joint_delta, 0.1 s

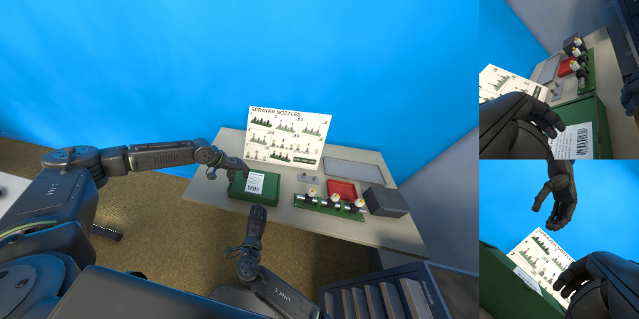R joints 4 13 -69 93 -81 -68 96, 415 23 83, 77 -1 -64, 64 0 77, 40, tips 13 13 104, 18 65 105, 3 66 105, -11 66 102, -23 68 91. L joints 70 51 -90 103 87 -36 -12, 499 106 182, -1 -12 -99, -49 86 -10, 40, tips 12 -13 105, 18 -65 105, 3 -65 105, -11 -66 102, -23 -67 92. Torso joints 831. Base. Camera 131 19 701, 66 15 -73, 22 -98 0

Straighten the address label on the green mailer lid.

done
